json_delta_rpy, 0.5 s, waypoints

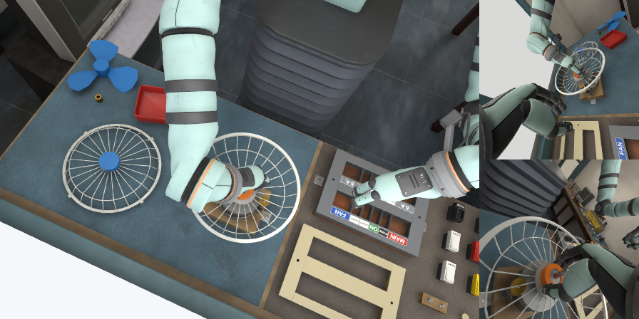R 512 -18 134, -1 0 -100, -66 75 0, 34, tips 14 16 104, 21 62 105, 5 62 105. L 475 184 244, 0 0 -100, -61 79 -1, 21, tips 12 -23 104, 20 -56 106, 5 -56 105. Base. Camera 714 -15 756, -38 -5 -93, -38 92 11

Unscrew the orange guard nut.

{"right": {"position": {"x": 1.1, "y": 1.9, "z": 0.3}, "rotation": {"roll": 0.1, "pitch": -0.2, "yaw": -0.3}, "grip": 0.49, "thumb": {"thumb_x": 0.0, "thumb_y": -3.7, "thumb_z": 0.1}, "index": {"index_x": 0.2, "index_y": 3.0, "index_z": 0.1}, "middle": {"middle_x": 0.1, "middle_y": 3.4, "middle_z": 0.3}}, "left": {"position": {"x": 0.2, "y": 0.3, "z": -0.2}, "grip": 0.27, "thumb": {"thumb_x": 0.1, "thumb_y": 0.4, "thumb_z": 0.1}, "index": {"index_x": 0.0, "index_y": -0.2, "index_z": 0.0}, "middle": {"middle_x": 0.0, "middle_y": -0.2, "middle_z": 0.1}}, "base": {"forward": 0.0, "left": -0.1, "turn_left": 0.0}}
